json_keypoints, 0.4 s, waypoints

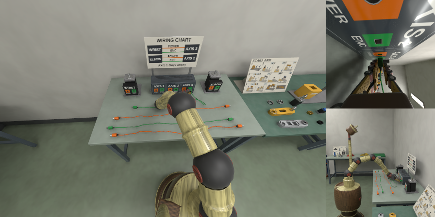R 749 183 55, 71 -71 0, 0 0 100, 15. Camera 50 216 702, 58 16 -80, 26 -96 0
{"arm": {"points": [664.1, 267.4, 54.7, 749.2, 182.7, 37.3, 749.2, 182.7, 72.2]}}

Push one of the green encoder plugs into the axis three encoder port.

{"arm": {"points": [662.9, 267.3, 54.6, 747.2, 181.9, 23.6, 747.2, 181.9, 85.7]}}
